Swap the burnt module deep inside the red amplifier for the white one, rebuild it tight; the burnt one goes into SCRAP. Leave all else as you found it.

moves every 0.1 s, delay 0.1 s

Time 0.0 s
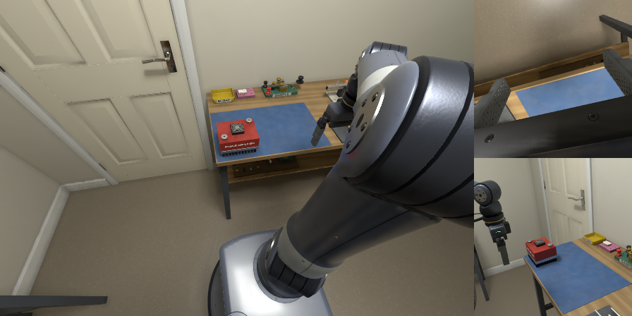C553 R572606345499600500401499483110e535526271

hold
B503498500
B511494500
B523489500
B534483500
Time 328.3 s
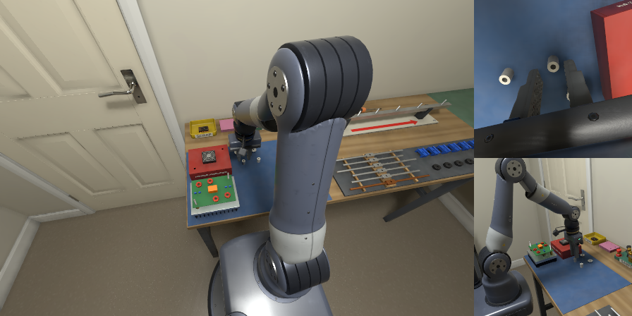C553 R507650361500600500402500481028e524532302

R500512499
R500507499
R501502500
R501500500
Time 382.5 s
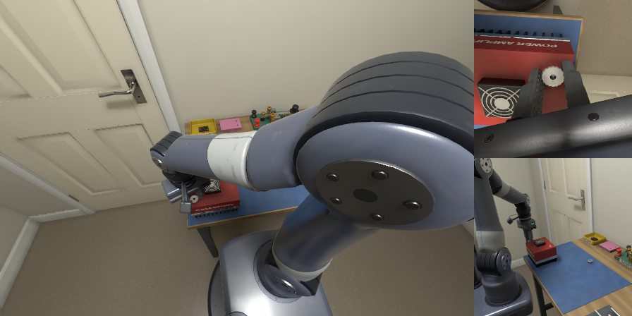C553 R467633309500600500409500458024e526525272

R501500501501560501500
R501500501500560501500
R501500501500560501500
R501500501501560501500
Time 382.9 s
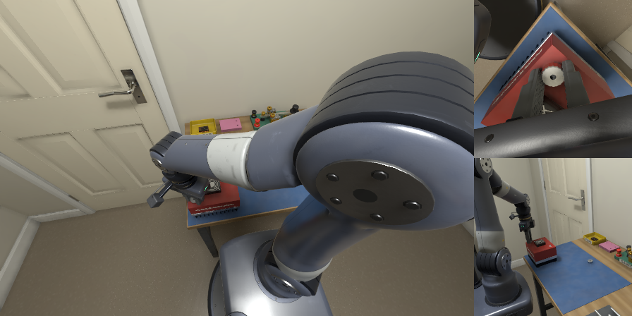C553 R467633309500600500406500535024e526525272

R501500501501560500500
R501500501500560500500
R501500501500560501500
R501500501501556501510
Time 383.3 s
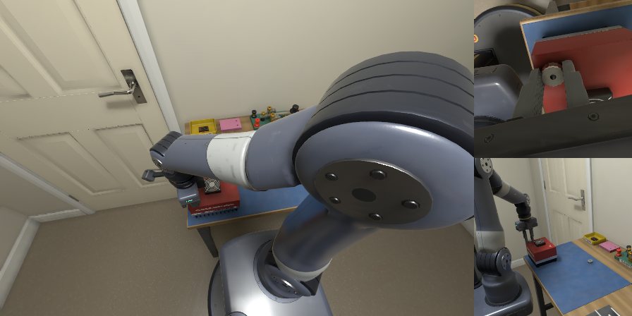C553 R467633309500600500480500598024e526525272

R501500501501535500507
R501500500500513500500
hold
hold
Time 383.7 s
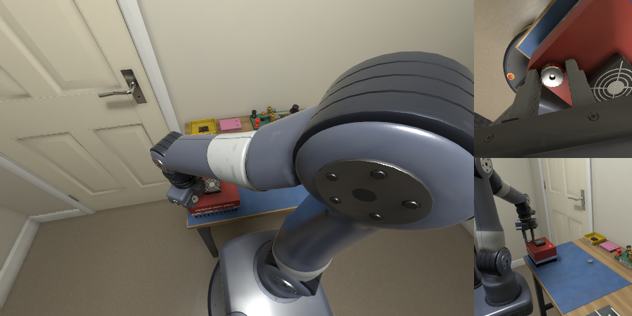C553 R467633309500600500534500594031e526525272

hold
R500499500500475500500
R501499500500451500500
R501500500500442499500
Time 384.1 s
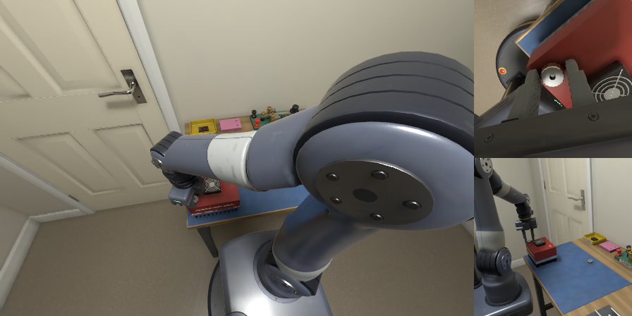C553 R467633309500600500509500600031e526525272

R501500500500441499500
R500500500500441500500
R501499500500441500500
R501499500500441500500
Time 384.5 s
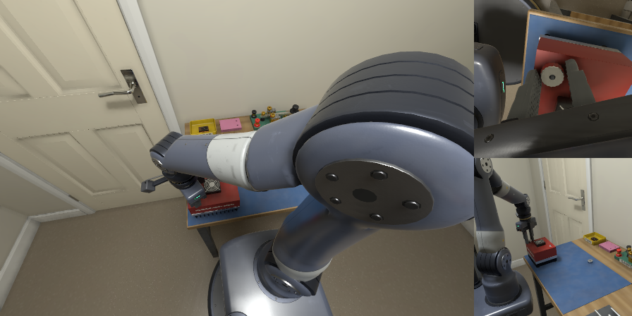C553 R467633309500600500437500578031e526525272

R501500500499441500500
R501500500499441499500
R501500500500441499500
R500500500500442500500
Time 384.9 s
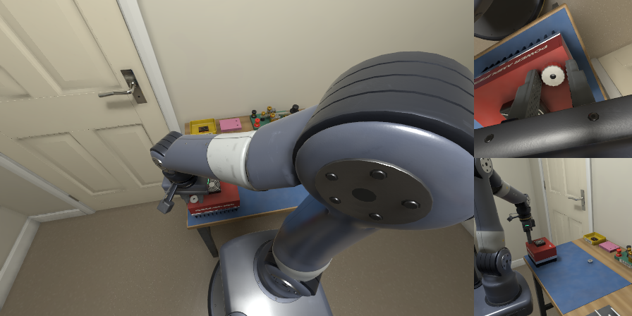C553 R467633309500600500400500490031e526525272

R500499500500441500500
R501499501500440500500
R501500500500441500500
R501500500500441500500
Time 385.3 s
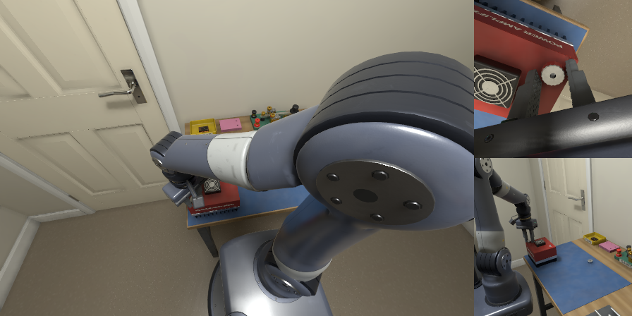C553 R467633309500600500445500417031e527525272

R501500500500441499500
R501500500500441499500
R501499500500441500500
R501499500500441500500
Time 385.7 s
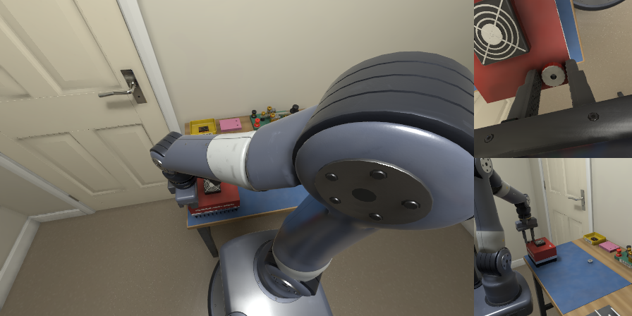C553 R467633309500600500529500404031e526525272

R501500500500445500488
R500500500500465499500
R501500500500487500500
hold
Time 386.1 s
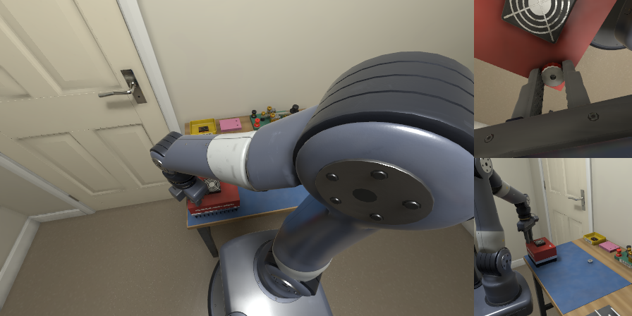C553 R467633309500600500580500441024e526525272

hold
R500499501500500500494
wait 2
R501499500500506500500
R501499500500513500500
R501499500500520500500
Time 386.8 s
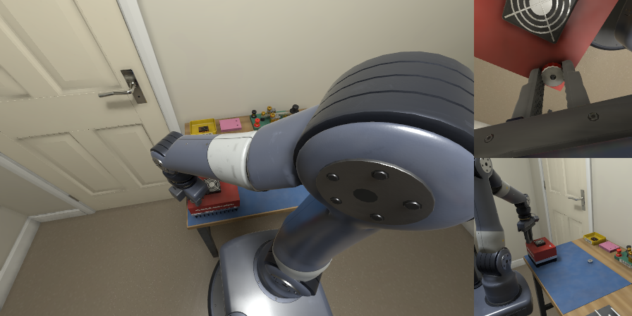C553 R467633309500600500579500438024e527525272

R501499500500527500500
R501499500500534500500
R500499500500539500500
R500499500500542500500
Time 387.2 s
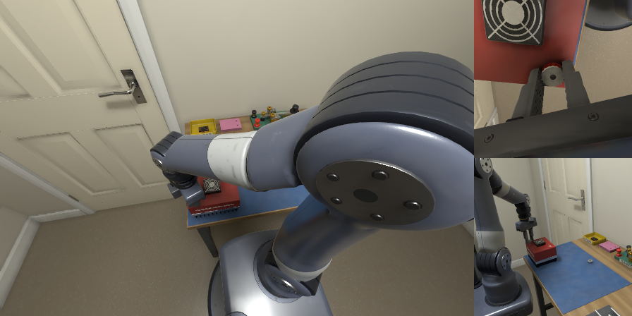C553 R467633309500600500549500413024e527525272

R500499500500543500500
R500499500500542501500
R500499500501542501500
R500500500501542500500
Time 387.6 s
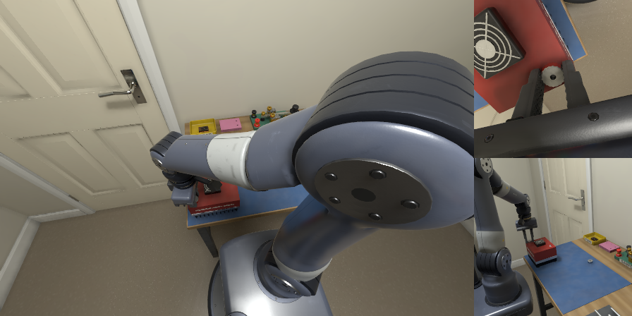C553 R467633309500600500496500400024e526525272

R500500500500542500500
R500500501500542501500
R500500501500542501500
R500500501501542501500
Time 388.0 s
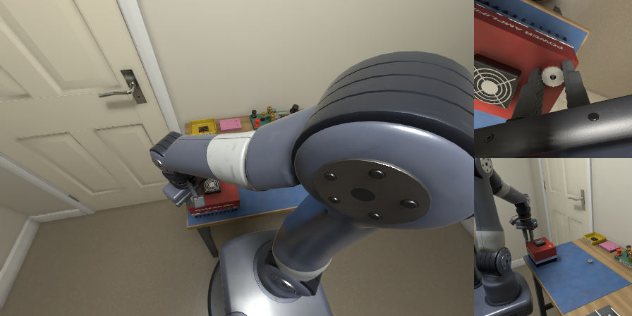C553 R467633309500600500438500422024e526525272

R500500501501541501500
R500500501500535501500
R500500501500528500500
R500500501500525500500
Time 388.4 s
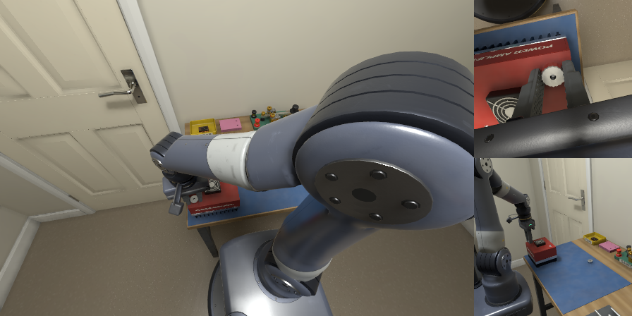C553 R467633309500600500404500471024e526525272

R500500501500525501500
R500500501500525501500
R500500501501524500500
R500500501501524500500
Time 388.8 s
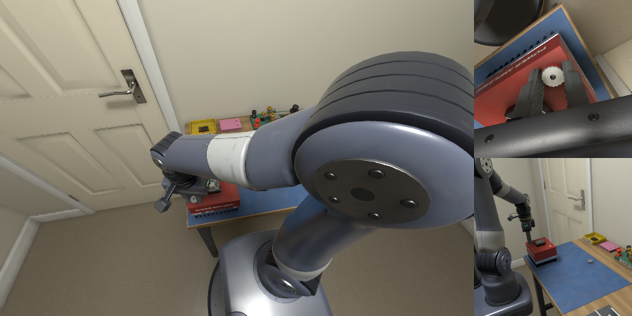C553 R467633309500600499401500514024e526525272

R500499501500524501500
R500499501500518501500
R501500500500499500500
hold
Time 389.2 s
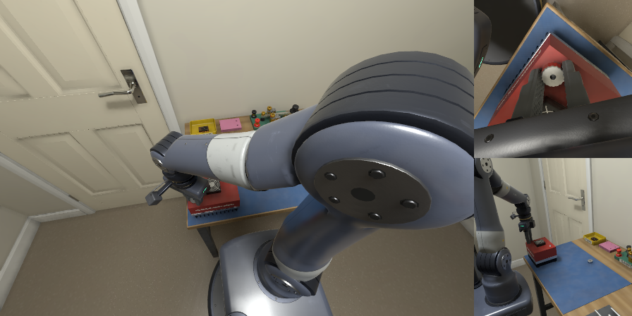C553 R467633309500600500411500545024e526525272

hold
hold
hold
R501500500500508500500
R501500500500516500500
